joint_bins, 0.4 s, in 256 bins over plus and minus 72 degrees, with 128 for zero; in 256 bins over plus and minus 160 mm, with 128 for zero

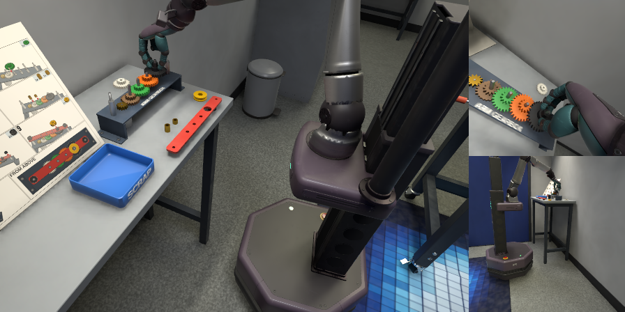R joints 54 29 74 95 -55 48 45, 604 3 931, 0 0 -100, 99 -15 0, 14, tips 15 32 124, 24 62 125, 6 61 125, -9 40 63, -21 39 57. Torso joints 492. Base. Camera 229 742 1357, 11 -72 -68, -96 -25 10

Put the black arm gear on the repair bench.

134 125 138 119 136 140 119 0 128 129 127 128 128 128 128 127 127 127 128 125 128 129 125 128 128 128 128
